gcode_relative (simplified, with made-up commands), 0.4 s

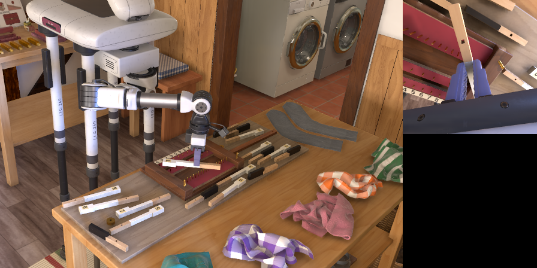R 670 -96 125, 0 -1 -100, 65 -76 1, 11. Base. Camera 1625 -1131 1043, -58 64 -50, 71 70 7

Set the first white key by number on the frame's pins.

G91 G1 X-34.4 Y107.1 Z-0.9 A0.2 B0.0 C-24.1 S7.4
